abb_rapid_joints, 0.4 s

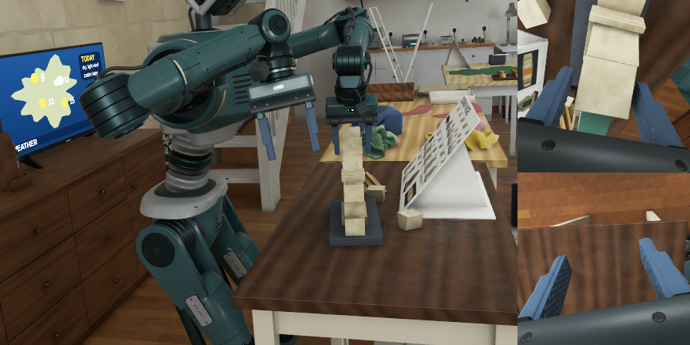R joints 117 89 -93 138 -87 107 -50, 304 -365 289, 19 -19 -96, -98 -14 -17, 66. L joints 105 2 -102 95 106 -94 7, 365 -17 208, -4 27 -96, -99 -13 0, 58. Torso joints 415. Base. Camera 522 -1350 522, -27 93 -26, 96 26 -7
T_ROB_R: MoveAbsJ [117.5,89.3,-92.6,138.1,-86.9,107.1,-50.3], vmax, fine, tool0;
T_ROB_R: g_MoveTo 66.4;
T_ROB_L: MoveAbsJ [104.8,2.3,-101.7,95.0,106.1,-93.5,7.1], vmax, fine, tool0;
T_ROB_L: g_MoveTo 57.6;
Set_torso [415.3];
Set_base [0.0,0.0,0.0];

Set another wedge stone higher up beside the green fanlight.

T_ROB_L: MoveAbsJ [105.1,2.0,-101.3,94.6,106.5,-93.9,7.1], vmax, fine, tool0;
T_ROB_L: g_MoveTo 66.4;
